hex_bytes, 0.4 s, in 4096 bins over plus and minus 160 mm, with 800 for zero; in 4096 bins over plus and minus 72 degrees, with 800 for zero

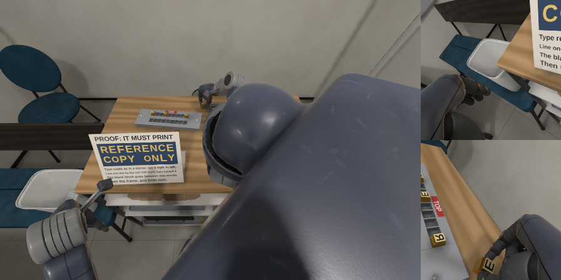R -33 558 614, -21 98 4, -60 -16 79, 5, tips 15 32 125, 15 62 125, 6 44 68, -10 42 60, -22 40 54. L -353 541 108, 0 100 0, 88 0 -47, 96, tips 15 12 123, 21 -106 124, 4 -106 125, -13 -107 122, -28 -104 102. Base. Head -62 54. Camera 639, 0 81 59, 100 0 0

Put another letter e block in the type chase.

B5AA3F90B8408C853EFFF800800800800800800800800800800800800800800800800800800800800800000800800800800800800800800800800800800800800800800800800800800
